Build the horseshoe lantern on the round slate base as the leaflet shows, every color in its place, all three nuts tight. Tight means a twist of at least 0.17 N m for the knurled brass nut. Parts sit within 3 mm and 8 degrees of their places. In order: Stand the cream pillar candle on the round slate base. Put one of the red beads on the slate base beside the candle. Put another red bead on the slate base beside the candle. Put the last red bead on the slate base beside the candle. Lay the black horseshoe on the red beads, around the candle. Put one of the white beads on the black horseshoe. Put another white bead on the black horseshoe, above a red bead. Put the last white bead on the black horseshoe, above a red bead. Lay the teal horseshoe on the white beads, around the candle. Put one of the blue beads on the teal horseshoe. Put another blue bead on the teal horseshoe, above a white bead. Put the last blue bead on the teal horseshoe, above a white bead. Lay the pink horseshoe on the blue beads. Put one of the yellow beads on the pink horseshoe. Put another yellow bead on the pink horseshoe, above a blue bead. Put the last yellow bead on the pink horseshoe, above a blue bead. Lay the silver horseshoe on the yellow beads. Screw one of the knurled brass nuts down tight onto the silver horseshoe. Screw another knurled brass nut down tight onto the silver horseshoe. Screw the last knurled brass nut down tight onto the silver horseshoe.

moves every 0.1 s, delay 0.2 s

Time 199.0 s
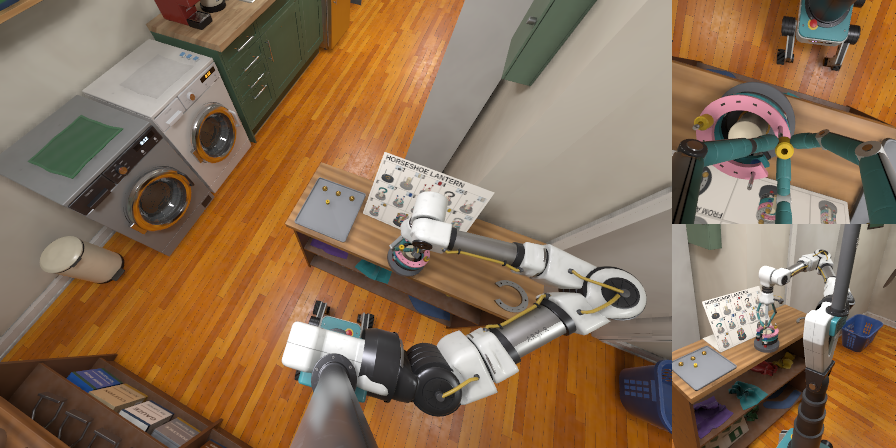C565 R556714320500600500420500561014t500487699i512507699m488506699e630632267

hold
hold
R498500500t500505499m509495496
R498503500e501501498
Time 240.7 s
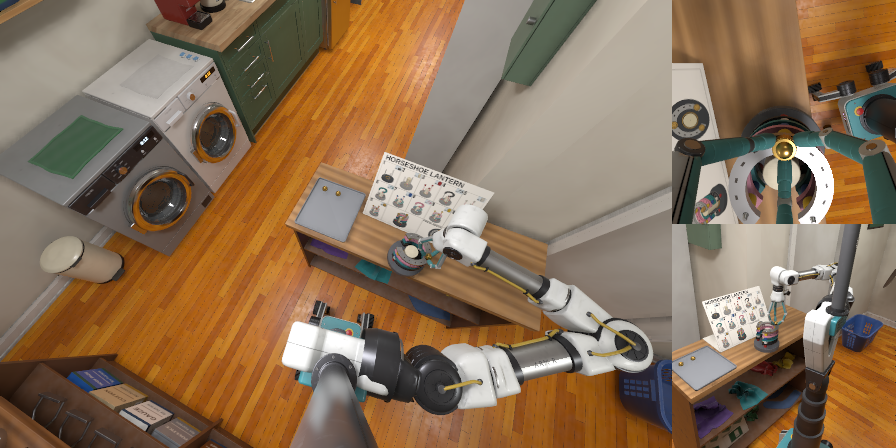C565 R580719314500600500403500475020t500484699i515509699m487509699e640648245

R498498498500569500500
R498498498500569500500e500498496
R498498499500569500500
R498498499500569500500
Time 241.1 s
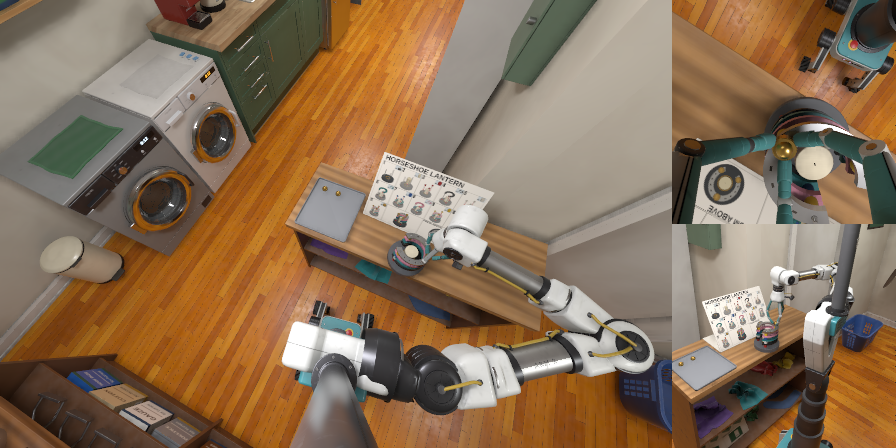C565 R580719314500600500417500555020t500485699i515509699m486509699e640648244

R498498499500569500500
R498498499500569500500e500498497
R498498499500570500500
R498498499500570500500
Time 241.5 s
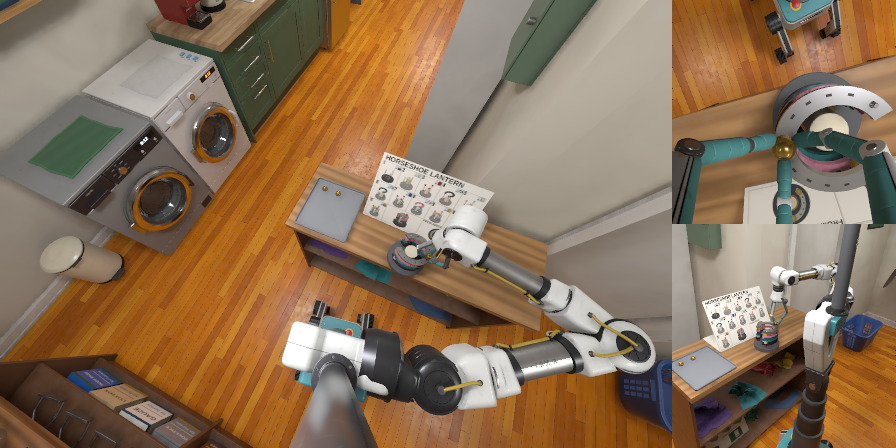C565 R580719314500600500485500599020t500485699i515509699m486508699e640647244

R498498499500569500500
R498498499500569500500i489496496m509492496e500498497
R498498500500569500500
R498498500500569500500
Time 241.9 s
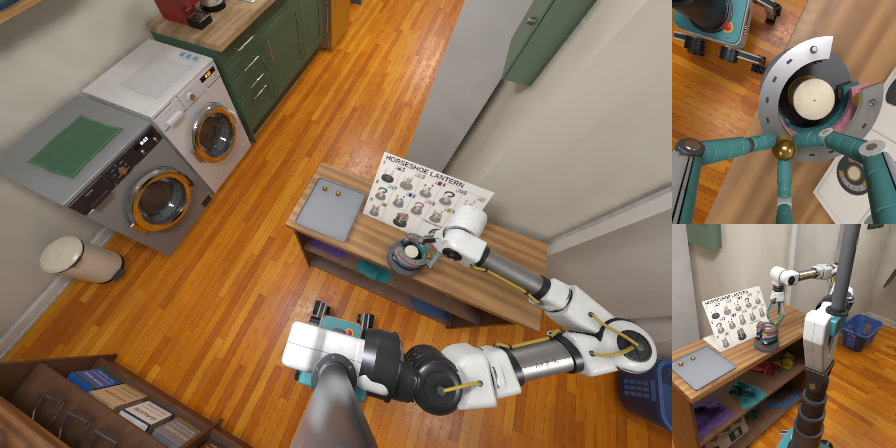C565 R580719314500600500564500577020t500485699i515509699m486508699e639647245

R498498500500569500500
R498498500500569500500
R498498499500557500500e501500495
R498498499500535500500t500506498i490494497
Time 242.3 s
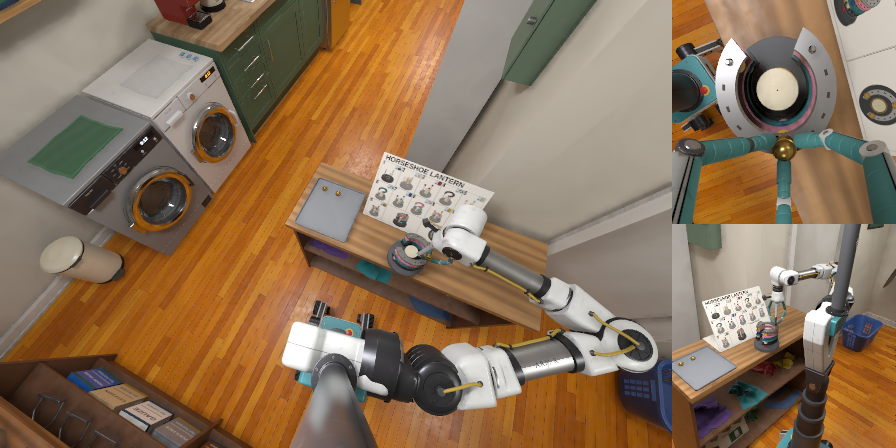C565 R580719314500600500600500504020t500485699i514510699m486508699e639646245

Rt500505499i492495498m508493497
Rt500503499i493496498m506494498
Rt500504499i492496497m507494497
Rt500505499i490495497m508493497
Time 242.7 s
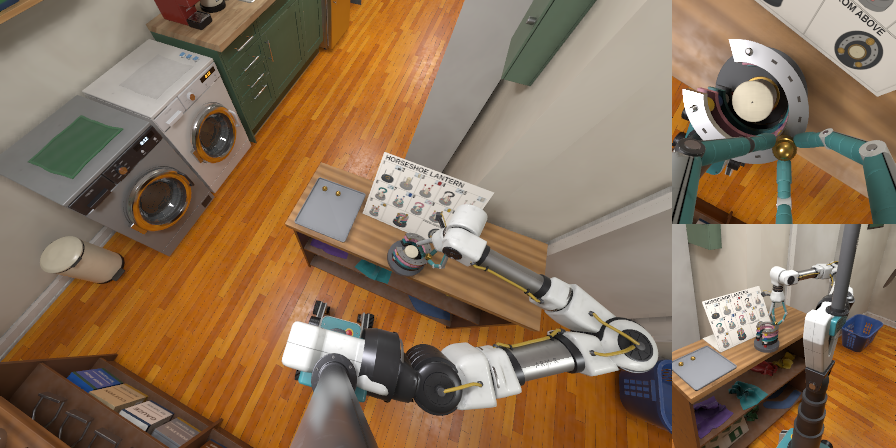C565 R580719314499600500593500464020t500485699i515509699m486508699e639646245

R498498499500498499500t500503499i495497498m504497498
R498498499501494499500t500500499i500500501m500500501
R498498499501486500500t500499500i501501500m499500500
R498498499500476500500t500498500i501501500m499501500
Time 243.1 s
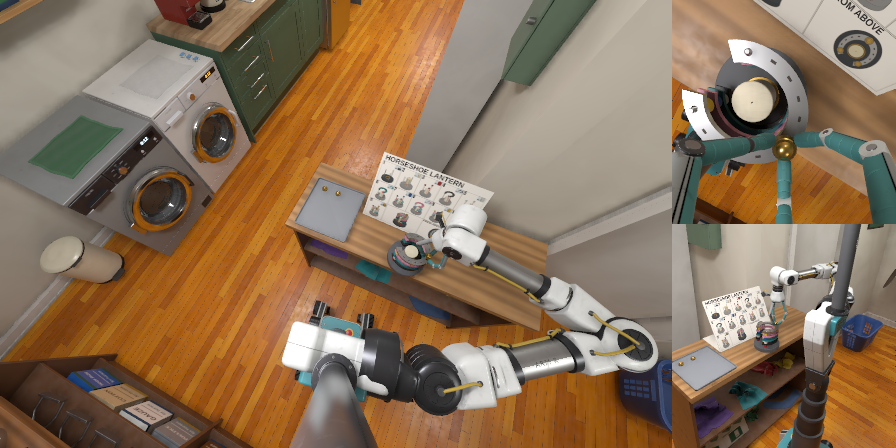C565 R580719314500600500594500467021t500484699i515510700m485509699e639646245

R499498499500462500500t500497500i502501499m498501499
R499499499500448500500t500497500i502501500m498501500e500500496
R499499499500437500500t500497500m497501500
R499499499500432500500i502500500
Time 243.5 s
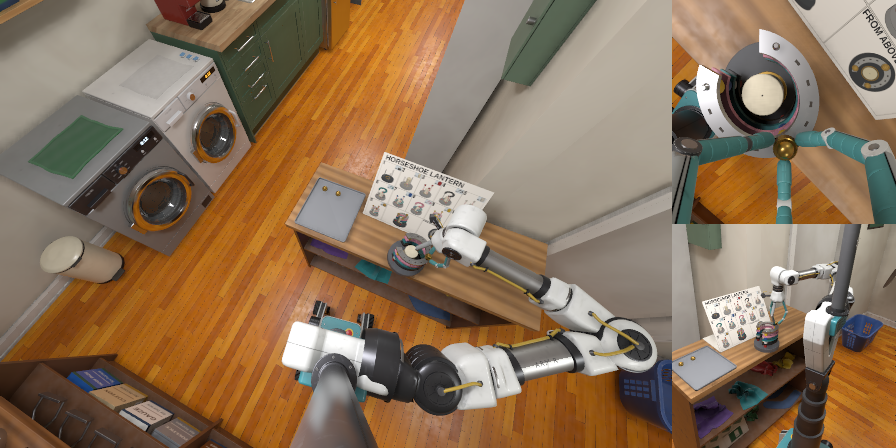C565 R580719314500600500600500507027t500481699i517511699m483510699e639646245

R499498499500430500500
R499499499500429500500t500499501e501503496
R499498499500429500500
R499499499500429500500
